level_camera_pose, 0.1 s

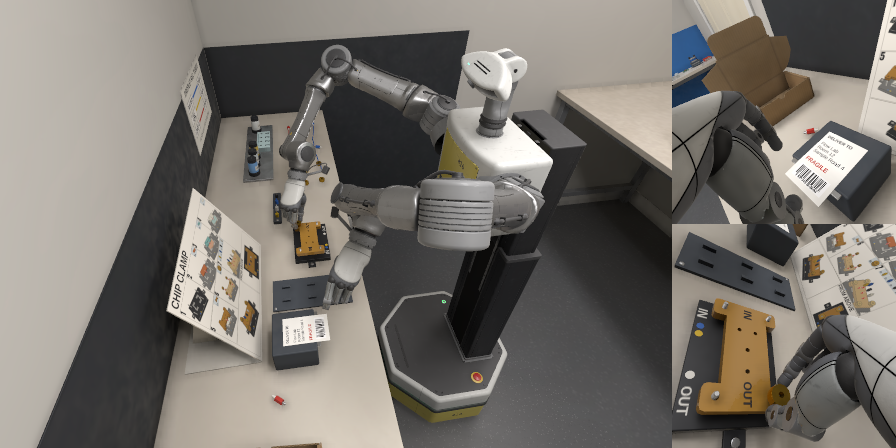R -149 837 930, 0 100 1, -35 1 -94, 11, tips 15 32 134, 17 70 135, 7 48 68, -12 47 60. L -30 729 541, -31 95 -7, 27 15 95, 34, tips 14 -16 125, 16 -86 127, 7 -47 80, -11 -43 71. Base. Camera 891, -2 67 74, 100 2 0
R463709482500600501465501406011t500500500i500500500m500500500r500500500 L492682385469595493527515595034t500500500i500500500m500500500r500500500 B500500500

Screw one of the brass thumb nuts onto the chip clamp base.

R463709482500600501499501400015t500498500i500501500r500499500 L492682385469595493527516595034t500501500
